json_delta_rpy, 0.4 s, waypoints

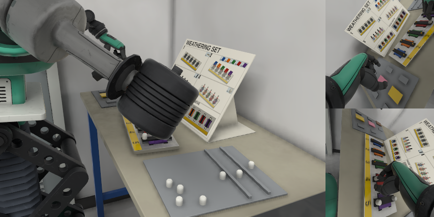R 337 16 56, 1 1 -100, 62 78 1, 8, tips 15 30 125, 15 64 125, 7 43 73, -9 40 65, -22 39 59. L 370 386 155, 0 0 -100, -86 50 0, 35, tips 15 -12 124, 15 -81 126, 7 -43 74, -10 -40 66, -21 -39 60. Base. Camera 65 -768 413, 39 85 -35, 91 -41 0

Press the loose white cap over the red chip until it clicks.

{"right": {"position": {"x": -1.2, "y": -12.5, "z": 14.6}, "rotation": {"roll": -0.7, "pitch": 0.5, "yaw": -0.2}, "grip": 0.21, "thumb": {"thumb_x": 0.0, "thumb_y": -9.0, "thumb_z": 0.0}, "index": {"index_x": 0.1, "index_y": 10.8, "index_z": -0.1}, "middle": {"middle_x": -0.8, "middle_y": 0.7, "middle_z": 0.6}, "ring": {"ring_x": 0.0, "ring_y": -0.5, "ring_z": -0.2}, "little": {"little_x": 0.1, "little_y": 0.1, "little_z": 0.7}}, "left": {"position": {"x": 0.7, "y": -0.2, "z": -0.1}, "thumb": {"thumb_x": 0.2, "thumb_y": 0.4, "thumb_z": 0.0}, "middle": {"middle_x": 0.0, "middle_y": 0.0, "middle_z": 0.1}, "ring": {"ring_x": 0.0, "ring_y": 0.5, "ring_z": -0.6}, "little": {"little_x": 0.2, "little_y": 0.0, "little_z": 0.1}}, "base": {"forward": 0.0, "left": -0.1, "turn_left": 0.0}}
